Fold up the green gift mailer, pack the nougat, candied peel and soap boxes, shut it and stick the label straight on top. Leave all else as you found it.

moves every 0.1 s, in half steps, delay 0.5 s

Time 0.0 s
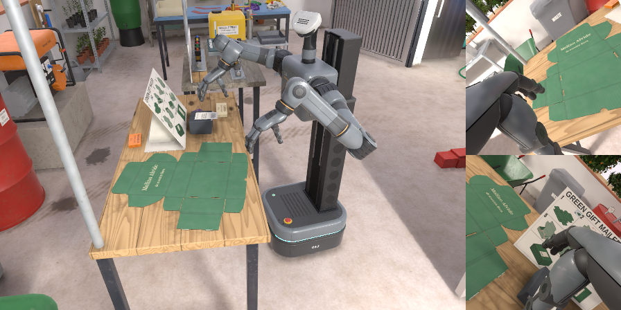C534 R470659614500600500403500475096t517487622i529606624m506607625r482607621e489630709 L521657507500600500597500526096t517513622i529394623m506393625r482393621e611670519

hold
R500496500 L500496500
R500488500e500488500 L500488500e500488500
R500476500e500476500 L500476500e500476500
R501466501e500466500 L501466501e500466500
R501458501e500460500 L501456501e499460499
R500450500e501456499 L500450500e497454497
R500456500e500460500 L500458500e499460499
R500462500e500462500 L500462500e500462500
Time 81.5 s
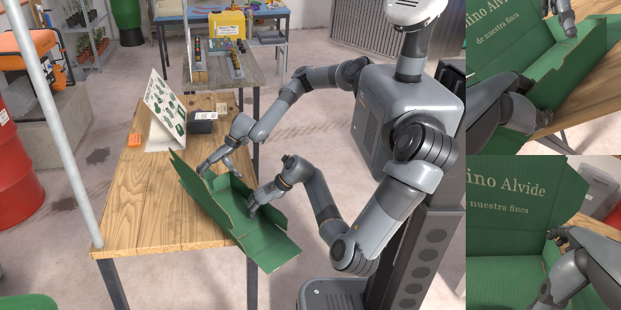C534 R481692499506596473400504492096t517470612i531623612m506625613r480624610e566627576 L518709479498598519597497526017t524450620i527417624m506416624r484411621e566666389

Rm500498501
R496504498500502497500
R495504494500506494500m500498502
R493504493500508494500
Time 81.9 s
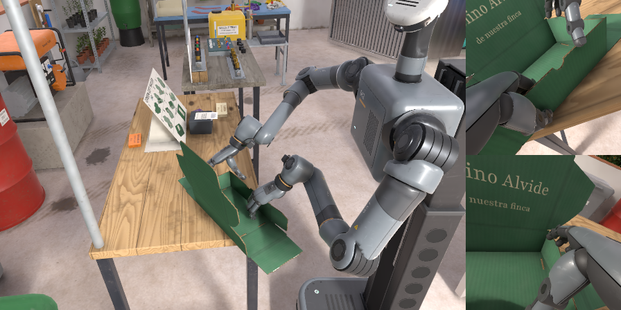C534 R483694501501596473400499492096t517470612i531623612m506625613r480624610e570629577 L518709479498598519597497526017t524450620i527417624m506416624r484411621e566666389

R495508494500506500500
R496514498500504503500
R497518500500500503500
R497520500500500503500
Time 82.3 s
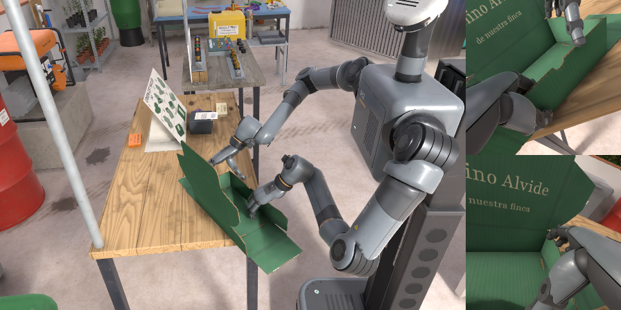C534 R483694501502596472400500494096t517470612i531623612m506624613r480624610e570629577 L518709479498598519597497526017t524450620i527417624m506416624r484411621e566666389

R496518498
hold
R496516498m500498500
hold
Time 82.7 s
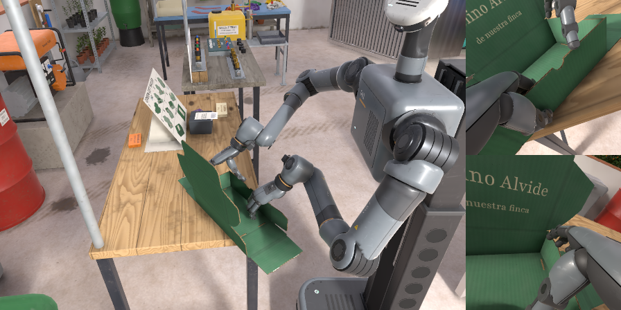C534 R483695500498596472400497498096t517469612i531623612m506624614r480624610e571631576 L518709479498598519597497526017t524450620i527417624m506416624r484411621e566666389

Rt500503502
R496516498 L493524495
Re500496494 Le506488489
Rt499504503m500499502e502492493 Le509478489
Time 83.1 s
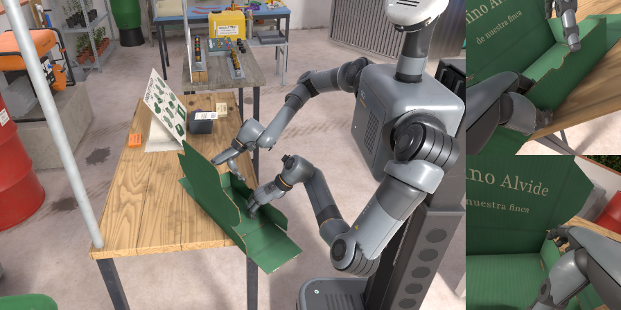C534 R483695500497596472400496498096t517468611i531623612m506624613r480624610e571632576 L518709479498598519597497526016t524450620i527417624m506416624r484410621e566666389

Re502490490 L493526495e512472489
Re503490489 Le512470492
R494518500t500505503m500498502e505488487 Le512466492
Re503488486 Le512466492
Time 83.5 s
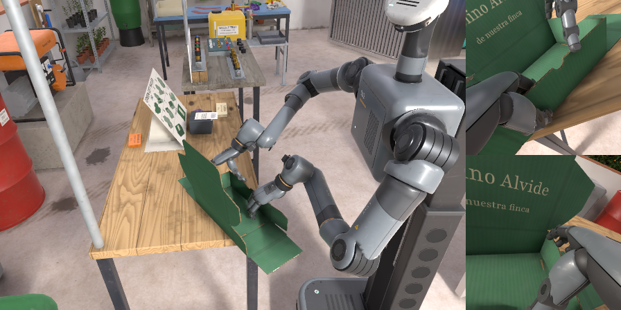C534 R483695500497596472400496498096t517467611i531623612m506624613r480624610e571632576 L518709479498598519597497526016t524450620i527417624m506416624r484410621e566666389

Re505488487 Le510466493
R496516501t500505504m500497501e505490487 L493524495e510468493
Rt501506504e505492487 Le510474493
Rm500497501e503494489 Le509480495
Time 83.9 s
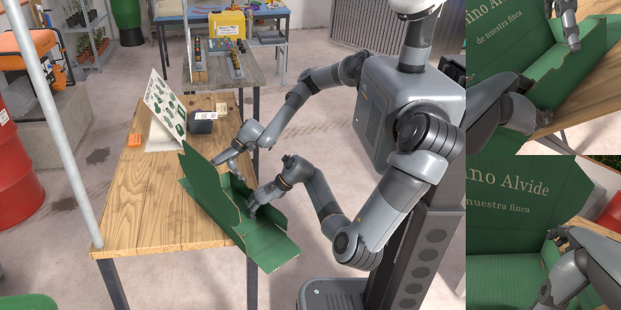C534 R483695500497596472400497498096t516468611i531623612m506625613r480624610e571628574 L518709479498598519597497526016t524450620i527417624m506416624r484410621e566658389

Rt500506504
hold
Rt500507504
hold
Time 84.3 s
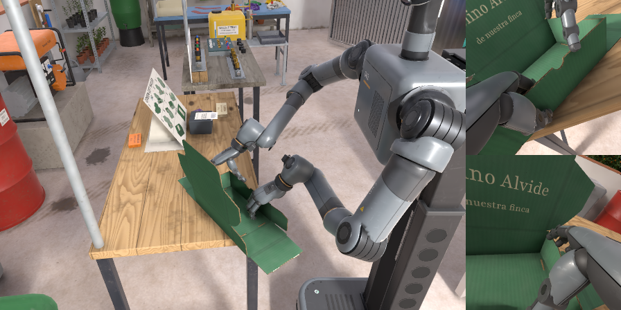C534 R483695500498596472400497498096t517468611i531623612m506624614r480624610e572625572 L518709479498598519597497526016t524450620i527417624m506416624r484410621e567653390

Rt500507505
hold
Lt498510504r500499501
R494516500500500500500 Lt499503501r500500501
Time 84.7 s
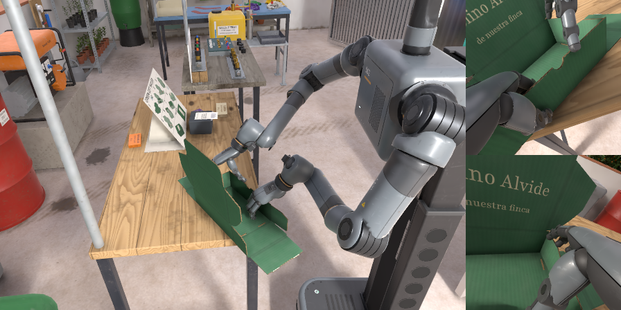C534 R483695500498596472400497498096t517468611i531623612m506624613r480624610e572624571 L518709479498598519597497526016t524449620i527417624m506416624r484410621e568650391

R494518500500500503500t500508504 Lt500499499r500499500
Rt500508505 L497522497t501497498i500498500m500498500r500497500
Rt500510506m500499501 L500520497t501499499i500497500m500497500r500496501
L501510499t501500499i500497500m500496500r500496501
L503494500t499509501i501495500m500493501r500495501
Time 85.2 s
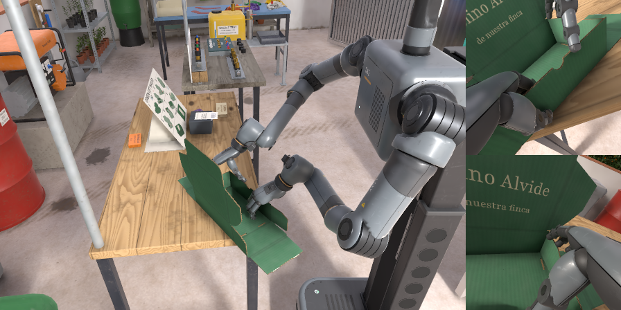C534 R483695500498596472400497498096t517468611i531623612m506624613r480624610e572624572 L517709479498598519597497526021t523454622i527417624m506416624r484412621e568650391

Rt500511507 L503456500t496525503i501490500m500489500r499485501e498492486
Rt500512507 L503418497t495532503i501492500m500492500r499487500e492488483
R500516500m500499502 L506410489499504499500t495526502i500497500m500498500r500495500e491488481
R503516500500498503500t500513508 L511426479494506500500i500502500m500502500r500503500e491488478
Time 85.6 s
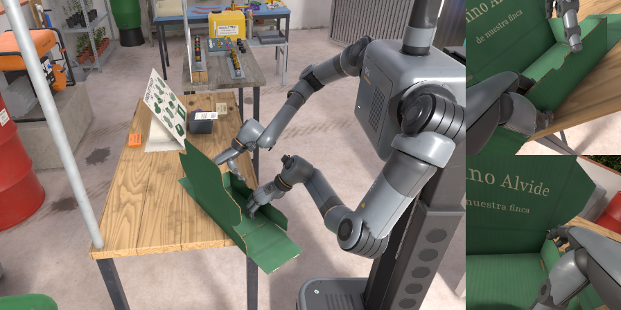C534 R483695500497596472400496497096t517467611i531623612m506624613r480624610e573624572 L518709479499598519597496526021t524452620i527415624m506414624r484410620e568650390

R501516501500496503500 L514452462486512502500t498507500i500504500m500504500r500505500
R500516500t499513508m500498501 L520474448480518502500i500504500m500504500r500505500
L525490436476522503500i500504500m500505500r500505500
L525498436476520503500i500504500m500505500r500504500
